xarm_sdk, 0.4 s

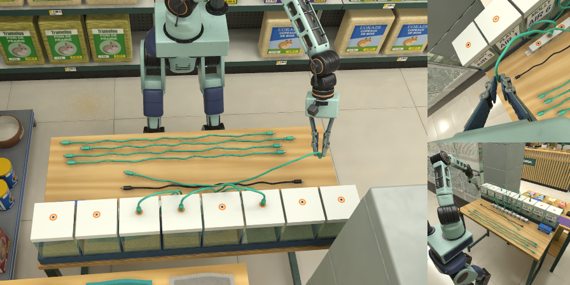R 594 397 1012, 48 6 -87, -30 -93 -23, 12. Camera 1407 -89 2280, -56 10 -82, 9 99 6
arm.set_servo_cartesian([593.6, 396.5, 1012.1, -165.1, -25.3, -24.2])
arm.set_gripper_position(74)

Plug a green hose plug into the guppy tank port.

arm.set_servo_cartesian([611.6, 418.2, 1038.4, -172.5, -38.4, -10.3])
arm.set_gripper_position(0)
